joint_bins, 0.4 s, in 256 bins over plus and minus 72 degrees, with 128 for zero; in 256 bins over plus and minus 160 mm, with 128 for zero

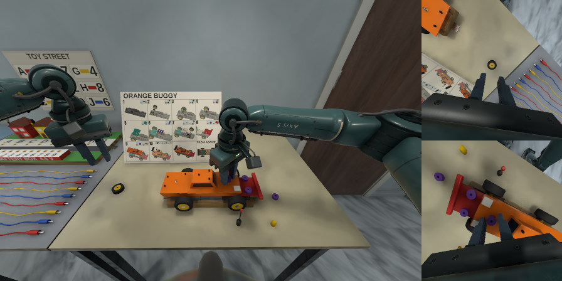R joints 95 25 -89 105 -85 93 -141, 408 -53 92, 0 -1 -100, -66 75 -1, 26. L joints 105 66 -89 107 -80 102 -111, 419 320 159, 0 0 -100, -44 90 0, 27. Torso joints 268. Base. Head 0 35. Camera 117 0 434, 82 0 -57, 0 -100 0

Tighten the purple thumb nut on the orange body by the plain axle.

128 128 128 128 129 128 161 27 128 128 128 128 128 128 128 62 128 128 128 128 128 128
